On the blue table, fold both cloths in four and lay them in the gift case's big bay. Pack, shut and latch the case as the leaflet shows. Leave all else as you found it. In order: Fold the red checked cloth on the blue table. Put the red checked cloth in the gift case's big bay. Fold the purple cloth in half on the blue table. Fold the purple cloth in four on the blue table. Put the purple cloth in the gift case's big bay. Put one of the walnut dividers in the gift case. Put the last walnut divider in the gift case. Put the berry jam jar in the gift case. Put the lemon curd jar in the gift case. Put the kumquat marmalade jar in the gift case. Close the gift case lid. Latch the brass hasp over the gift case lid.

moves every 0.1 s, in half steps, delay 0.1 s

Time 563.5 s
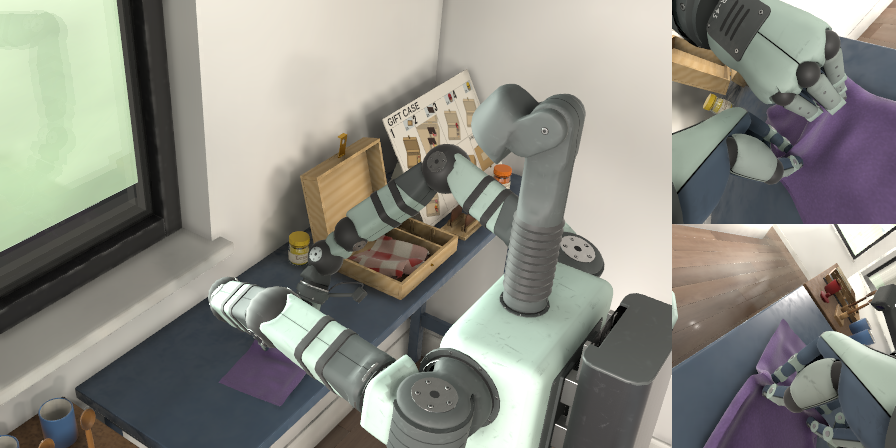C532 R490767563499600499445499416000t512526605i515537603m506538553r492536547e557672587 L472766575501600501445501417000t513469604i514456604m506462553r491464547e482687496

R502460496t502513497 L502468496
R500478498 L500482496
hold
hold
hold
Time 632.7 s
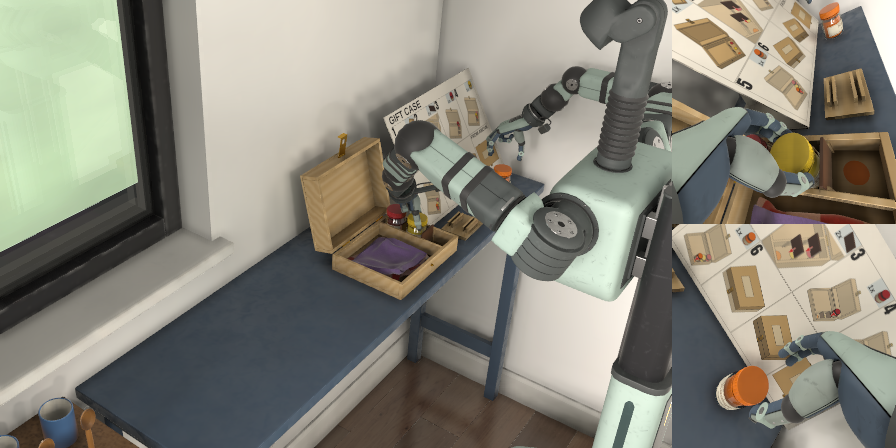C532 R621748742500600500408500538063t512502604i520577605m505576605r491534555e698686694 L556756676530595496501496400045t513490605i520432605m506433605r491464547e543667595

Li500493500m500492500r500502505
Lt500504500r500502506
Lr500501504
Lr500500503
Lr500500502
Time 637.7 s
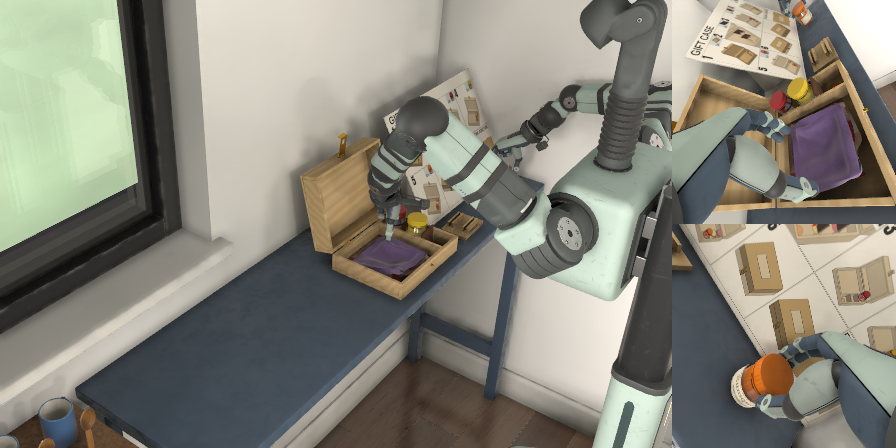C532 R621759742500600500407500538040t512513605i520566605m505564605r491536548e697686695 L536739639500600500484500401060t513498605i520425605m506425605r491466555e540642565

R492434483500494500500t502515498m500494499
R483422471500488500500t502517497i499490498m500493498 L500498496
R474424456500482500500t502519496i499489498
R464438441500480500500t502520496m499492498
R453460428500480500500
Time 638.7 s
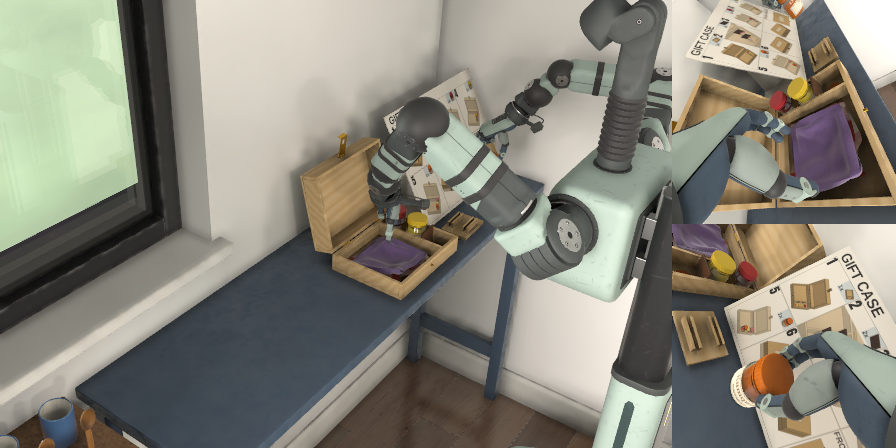C532 R603738715501600500401501510039t513513604i520566605m504563605r491536547e692677696 L536739639500600500484500401060t513498605i520425605m506425605r491466555e540642565

R440496411500478502500
R440496411500478500500
R440496411500478500500
R442498413500480502500t501520496i499488498m501492498
R444500415500480502500
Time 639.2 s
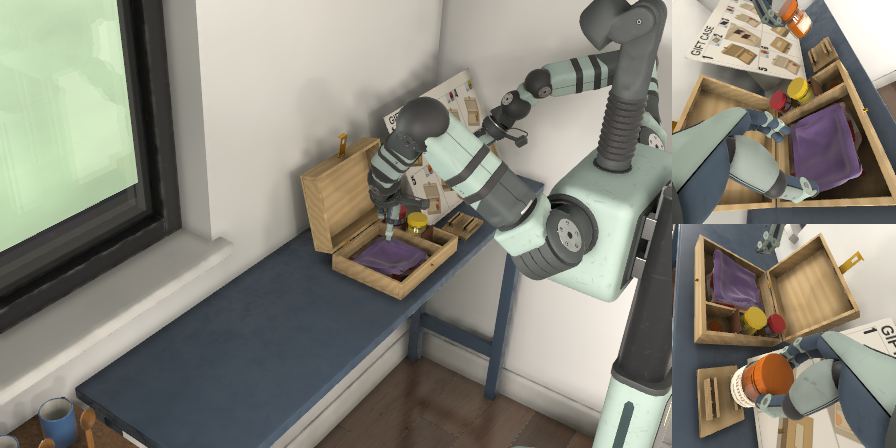C532 R584737688501600500401501487039t513513604i520566605m504563605r491536547e671662699 L536739639500600500484500401060t513498605i520425605m506425605r491466555e540642565

R449506424500484500500
R458512436500488500500
R465518447500490500500
R472524458500494502500
R479522468500496502500
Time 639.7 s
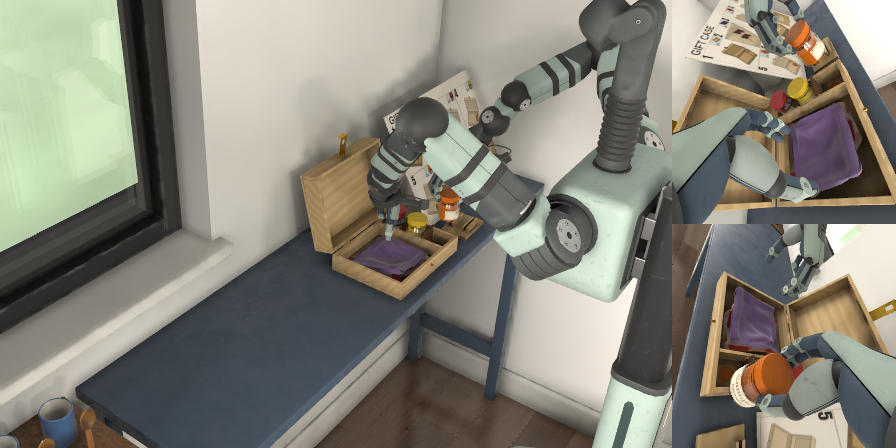C532 R572741670501600500403501474039t513513604i520566605m505563605r491536547e653658698 L536739639500600500484500401060t513498605i520425605m506425605r491466555e540642565

R488514477
R493506487e484510503
hold
hold
hold
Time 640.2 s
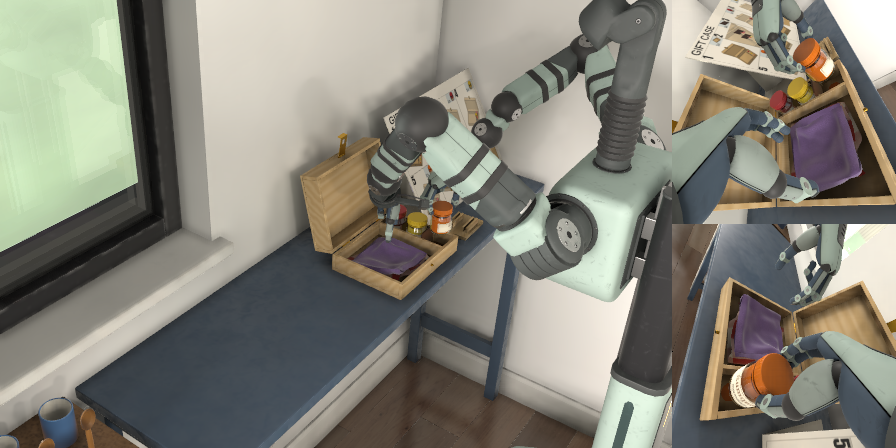C532 R569745666500600500404500473039t513513604i520566605m505563605r491536547e649660698 L536739639500600500484500401060t513498605i520425605m506425605r491466555e540642565

hold
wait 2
R502498500
hold
hold
Rt500519496i499489498m500493498
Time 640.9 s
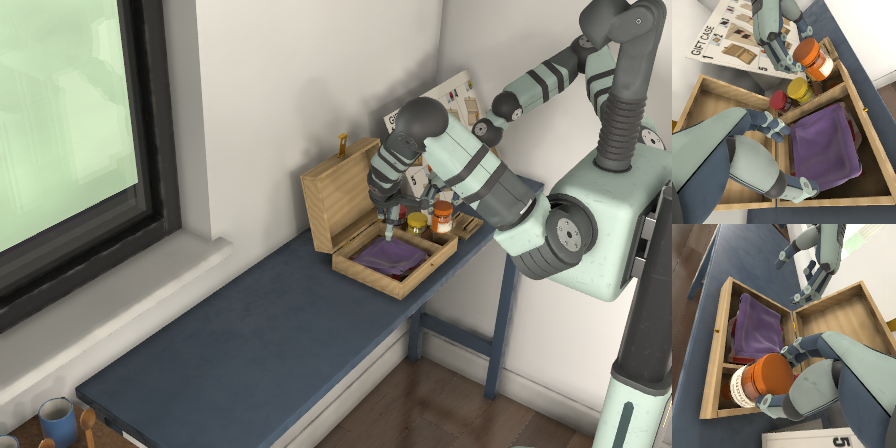C532 R569745666500600500404500473039t513513604i520566605m505563605r491536547e649660698 L536739639500600500484500401060t513498605i520425605m506425605r491466555e540642565

hold
R500500500
R498506502496498502500
R496512504492498503500
R498518504494500503500
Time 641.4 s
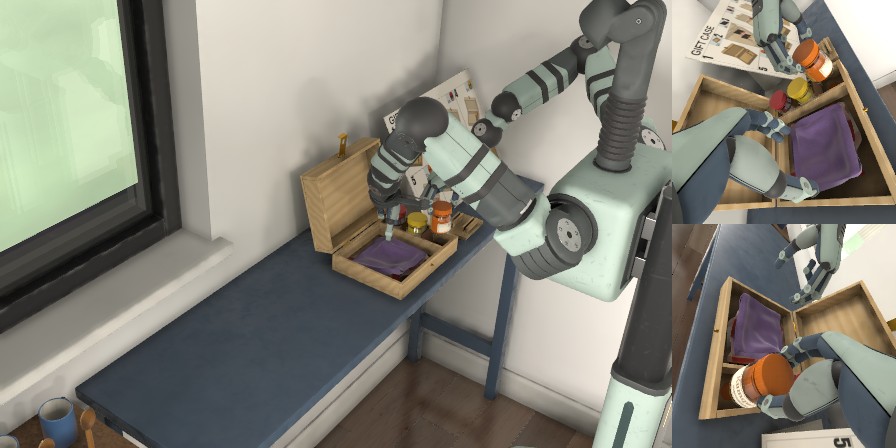C532 R569745666499600499404499473039t511513604i520566605m505564605r491536547e649661698 L536739639500600500484500401060t513498605i520425605m506425605r491466555e540642565

R500522500
R500522498
R500518498t503519496m500492498
R502508498
hold
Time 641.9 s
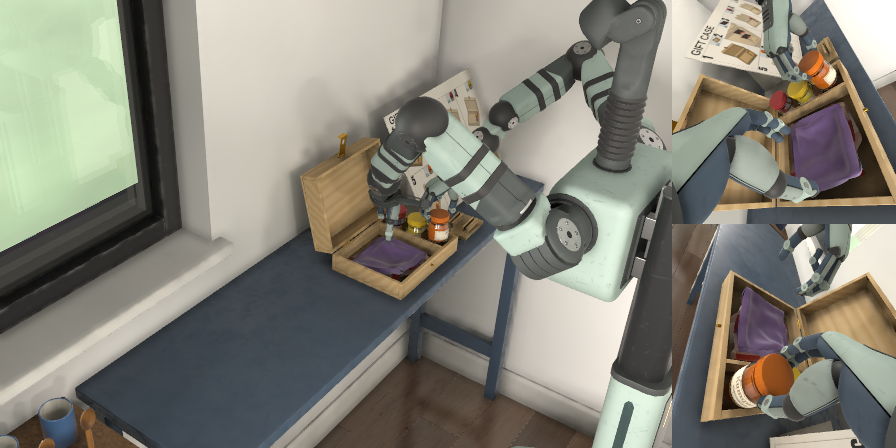C532 R568751667498600496404497473039t511513604i520566605m505564605r491536547e648665700 L536739639500600500484500401060t513498605i520425605m506425605r491466555e540642565

hold
R502500498
R500508498
R500518498
R502524498
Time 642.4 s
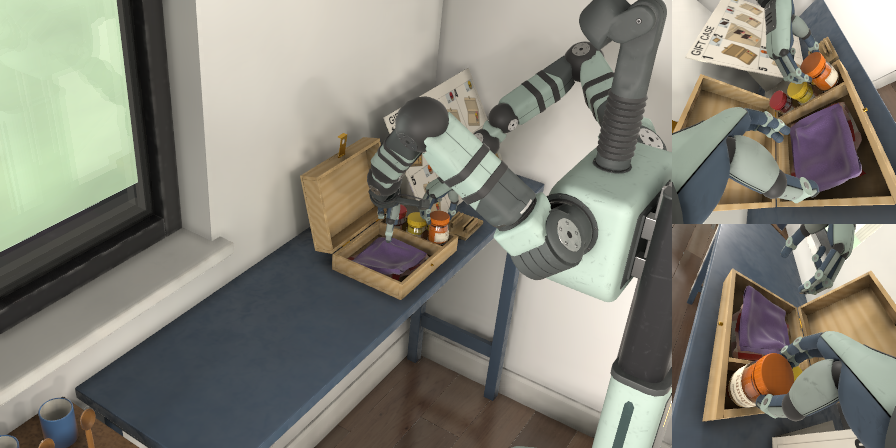C532 R568753667498600496404497473039t512513604i520566605m505564605r491536547e647666700 L536739639500600500484500401060t513498605i520425605m506425605r491466555e540642565

R502524498
R500518498
R502512498
R502504498
hold
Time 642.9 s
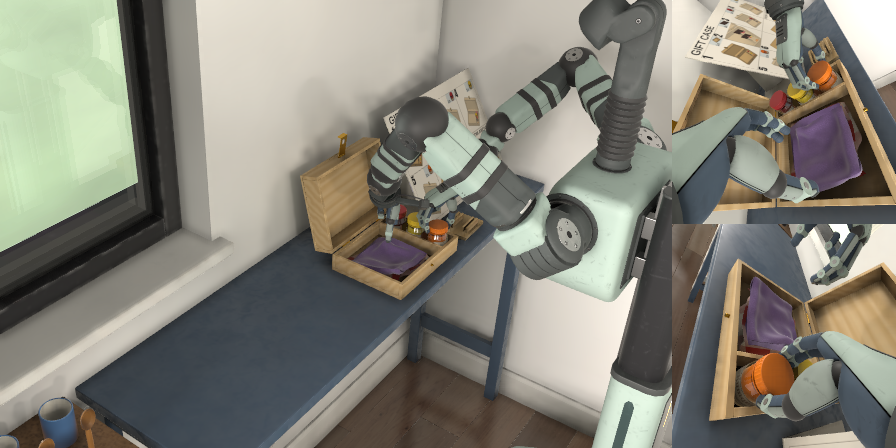C532 R569759667498600496404497473039t513513604i520566605m505564605r491536547e645669701 L536739639500600500484500401060t513498605i520425605m506425605r491466555e540642565

hold
R500502500t501514498i499492499m500494499 L494488505t500502500i500497500m500497500
Rt500505500i500497500m500498500 L487472513
Rt500499500i500501500m500501500 L478450524t500502500
R502500498 L469432533
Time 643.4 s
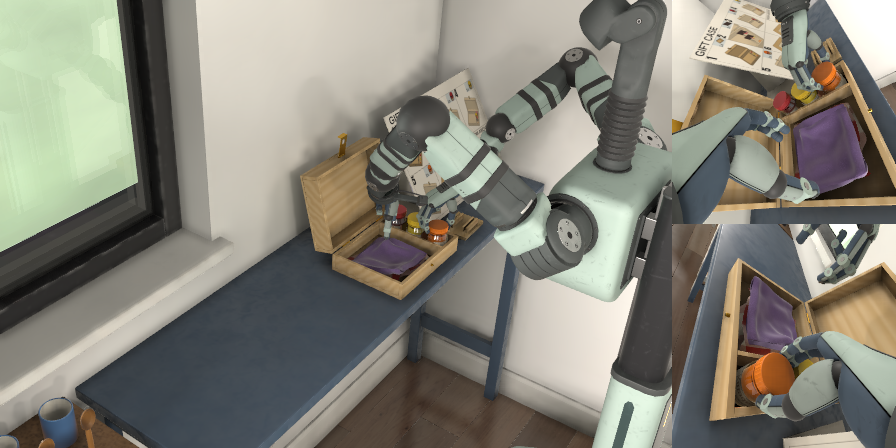C532 R568759667498600496404497473039t513513604i521566605m505564605r491536547e645669701 L535736641500600500484500401064t513499605i520423605m506423605r491466555e541641565

R502498498t500499500i500501500m500501500 L463424538
R502492498i500501500m500501500 L461420540
R502476498t500497500i500503500m500504500 L463426538500496500500
R502460500t500493500i500507500m500509500r500499502 L467438535500492500500
R511446507500502500500t500492500i499507500m500510500r500498505 L471456529500484500500
